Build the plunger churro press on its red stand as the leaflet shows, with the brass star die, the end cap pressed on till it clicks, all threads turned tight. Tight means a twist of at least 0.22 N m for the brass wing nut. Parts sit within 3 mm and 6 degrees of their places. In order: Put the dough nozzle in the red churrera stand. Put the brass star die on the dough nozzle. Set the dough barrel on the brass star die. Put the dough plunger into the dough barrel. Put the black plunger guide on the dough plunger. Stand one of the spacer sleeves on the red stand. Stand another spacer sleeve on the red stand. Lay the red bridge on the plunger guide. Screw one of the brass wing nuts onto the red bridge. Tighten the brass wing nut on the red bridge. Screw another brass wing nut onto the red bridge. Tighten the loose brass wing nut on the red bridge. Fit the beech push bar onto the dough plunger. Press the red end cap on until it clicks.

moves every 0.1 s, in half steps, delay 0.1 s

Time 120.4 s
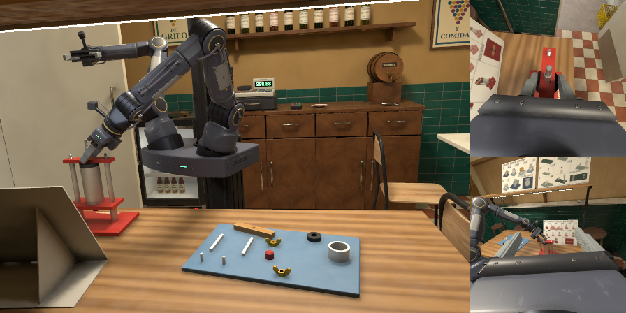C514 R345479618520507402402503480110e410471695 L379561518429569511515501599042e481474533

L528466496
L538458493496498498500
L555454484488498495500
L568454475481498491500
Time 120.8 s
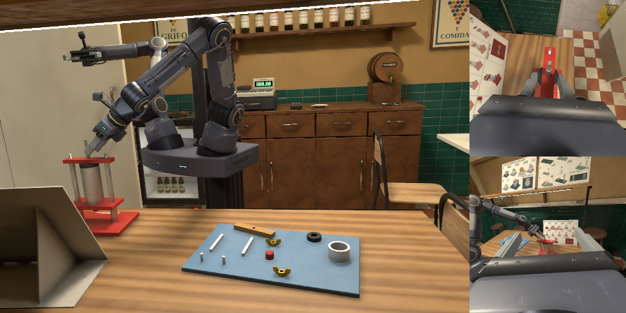C514 R345479618520507402402503480110e410471695 L387552516430571507514504599042e487468540

L587464463475498486500
L599480458473498482500
L607500454472500478500
L607520454474500476500
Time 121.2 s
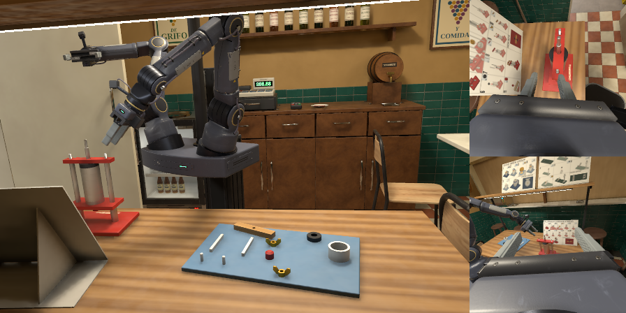C514 R346478618520507402402503480110e410471695 L407548507439579492515522597042e497461552

L603538454478502476500
L601552456482502473500
L599560458484502473500
L595560461486504473500
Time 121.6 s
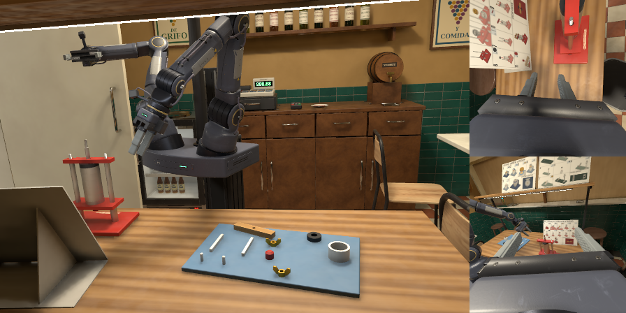C514 R346478618520507402402503480110e410471695 L428558498454587480521532592042e500461554

L594562465490504473500
L594562465494504472500e496510474
L596562465496506472500
L594560465498506474500
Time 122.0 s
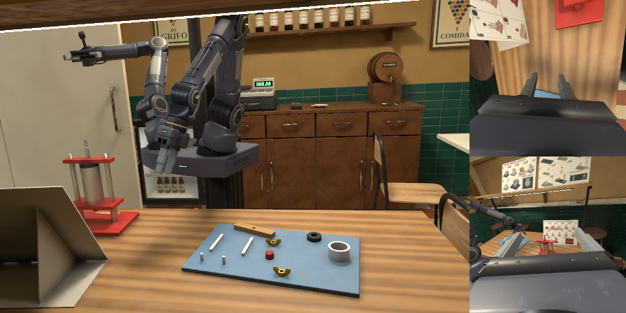C514 R346478618520507402402503480110e410471695 L448571490471593477531532589042e499463549

L598558464502506476500
L598554466504506478500
L600550466506508477500
L598544466508508479500
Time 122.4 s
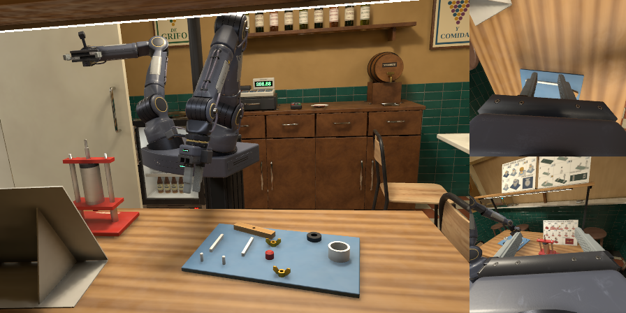C514 R346478618520507402402503480110e410471695 L469584482486597481541523588042e498468541

L604540466511508483500
L602536466513508485500
L602532466515508487500
L602530468515510491500
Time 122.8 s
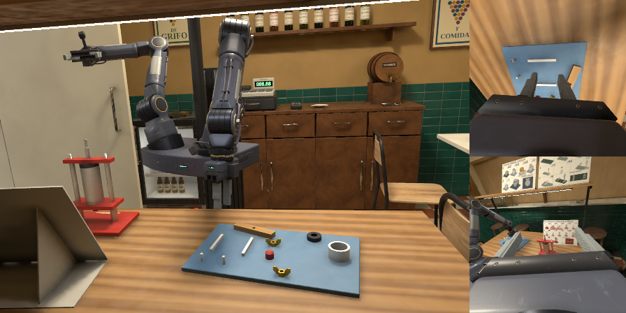C514 R346478618520507402402503480110e410471695 L491592475497600491548509587042e502475532

L606530468513508493500
L600530466512506495500e539550463
L590534469508504497500
L580540472
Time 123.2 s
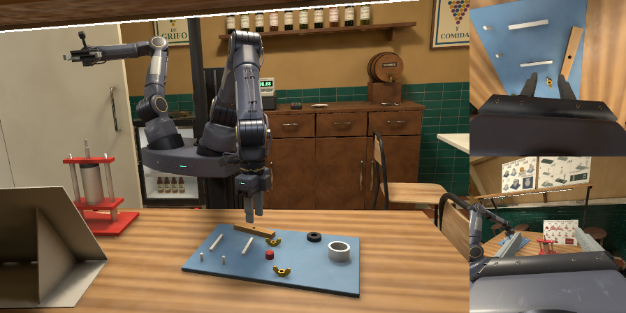C514 R346478618520507402402503480110e410470695 L512599467500600500553500585042e510486524

L553536482
L527528492
L508514497
hold
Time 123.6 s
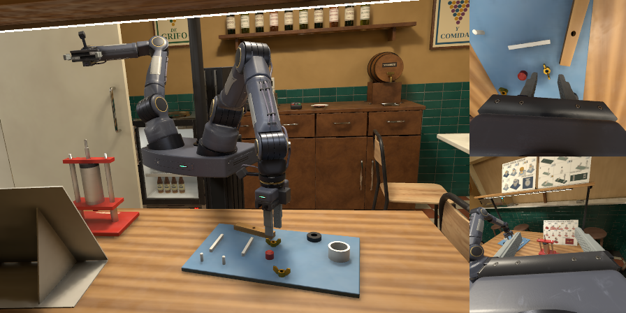C514 R346478618520507402402503480110e410470695 L520605465500600501553500585042e513492520

hold
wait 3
L498500502
L496500502
hold
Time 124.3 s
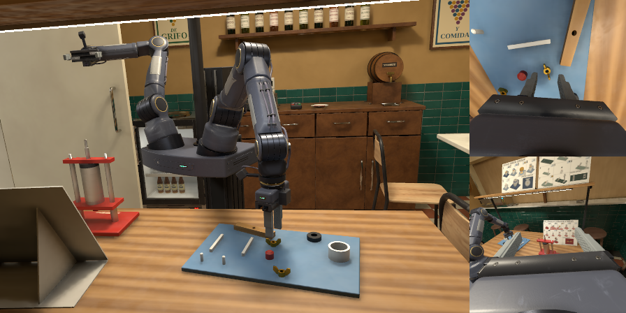C514 R346478618520507402402503480110e410470695 L519605465500600500553500585042e513492520

hold
hold
L500508500
L500520500
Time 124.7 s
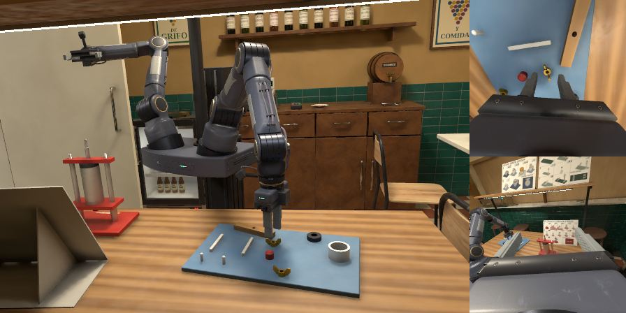C514 R346478618520507402402503480110e410470695 L519606465500600500553500585042e513492520

L500530502
L502532502
L500526500
L500520500
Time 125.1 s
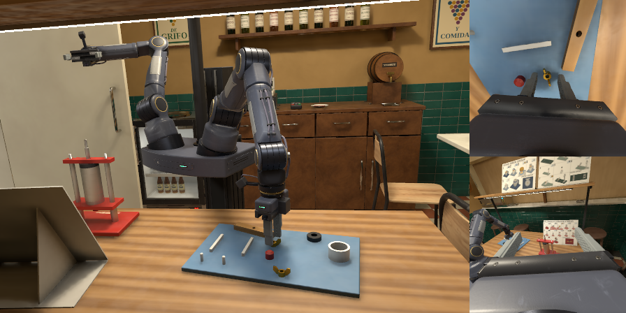C514 R346478618520507402402503480110e410470695 L519613465500600500553500585042e513496517

hold
hold
hold
L500498502500500500460
L500498502500500500460
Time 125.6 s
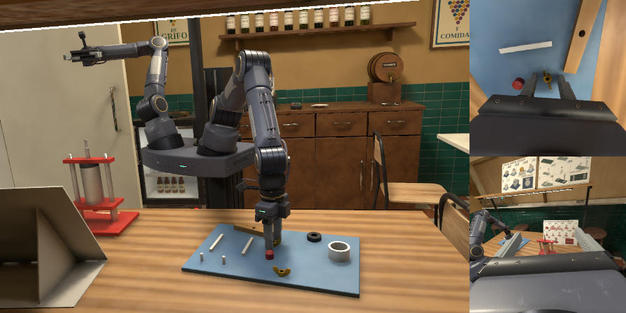C514 R346478618520507402402503480110e410470695 L519614465500600500553500585042e513497517

L500498502500500500460
hold
L500500500500500500467
hold
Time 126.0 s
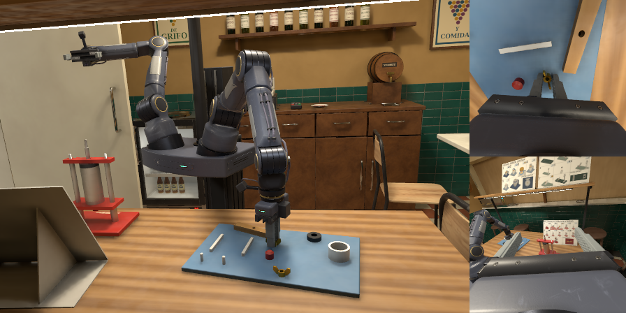C514 R346478618520507402402503480110e410470695 L519614465500600500553500585015e513497517

hold
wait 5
L500486502
L496470502
L479452510
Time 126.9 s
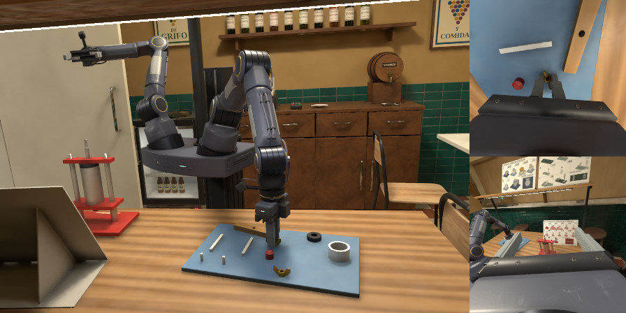C514 R346478618520507402402503480110e410470695 L519612464500600500553500585015e513495518

L458442521
L434440533500498500500
L417446541
L407450545500498500500
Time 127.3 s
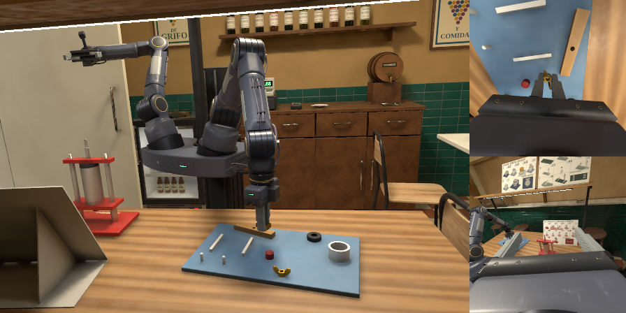C514 R346478618520507402402503480110e410470695 L508601469500600500552500585015e506484524

L407454547500496500500
L408458549
L408460551502498500500e473464536
L410462553502496500500
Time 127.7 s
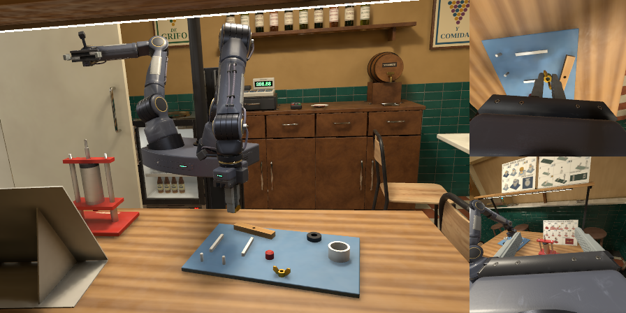C514 R346478618520507402402503481110e410471695 L488591480500600500551500586015e499474532

L410464555
L408462557500498502500
L408462557500498502500
L410464559500496500500
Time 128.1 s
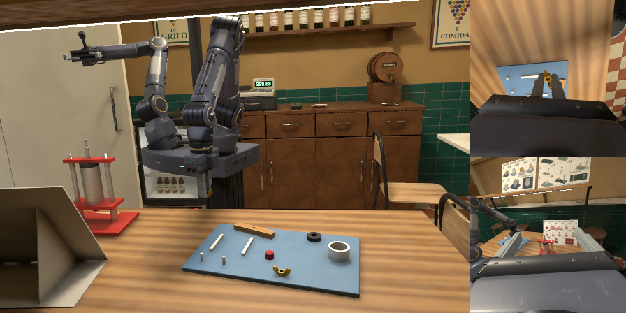C514 R346478618520507402402503480110e410471695 L468583491500600500549500587015e493467540

L412466559
L412466561
L410464561500498502500
L410464561500496502500
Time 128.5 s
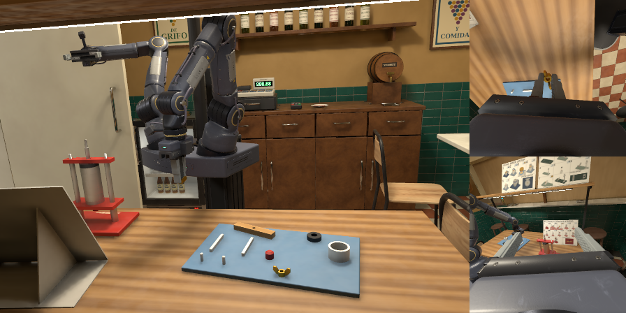C514 R346479618520507402402503480110e410471695 L449576504500600500547500588015e487463547

L412464559
L412464559502498500500
L410464559502496500500
L410466557e465498511
